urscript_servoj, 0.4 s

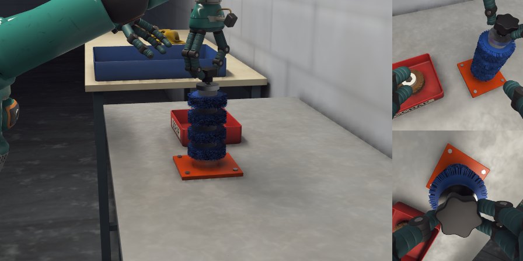R joints 140 47 -89 64 -66 100 20, 593 -98 231, -1 0 -100, -89 -46 1, 37, tips 0 -27 145, 12 28 146, -12 26 146. L joints 113 68 -48 130 -108 80 -30, 512 55 259, 66 -39 -65, -51 -86 0, 104, tips 0 61 146, 12 -60 147, -12 -60 147. Torso joints 361. Base. Camera 222 -1274 464, 27 92 -29, 96 -28 0
servoj([2.4504, 0.8221, -1.5462, 1.1122, -1.1511, 1.7391, 0.3425]) # right
rq_move(179) # right
set_thumb([0.000, -0.027, 0.145]) # right
set_index([0.012, 0.028, 0.146]) # right
set_middle([-0.012, 0.026, 0.146]) # right
servoj([1.9777, 1.1869, -0.8297, 2.2610, -1.8935, 1.4048, -0.5275]) # left
rq_move(45) # left
set_thumb([0.000, 0.061, 0.146]) # left
set_index([0.012, -0.060, 0.147]) # left
set_middle([-0.012, -0.060, 0.147]) # left
set_torso([0.361])
set_base([0.000, 0.000, 0.0000])

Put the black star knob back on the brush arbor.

servoj([2.4987, 0.8096, -1.6625, 1.0860, -1.0817, 1.6954, 1.1854]) # right
rq_move(209) # right
set_thumb([0.000, -0.015, 0.142]) # right
set_index([0.012, 0.013, 0.142]) # right
set_middle([-0.012, 0.017, 0.144]) # right
servoj([1.9726, 1.1856, -0.8328, 2.2611, -1.8979, 1.4019, -0.5271]) # left
set_torso([0.362])
set_base([0.000, 0.000, -0.0001])
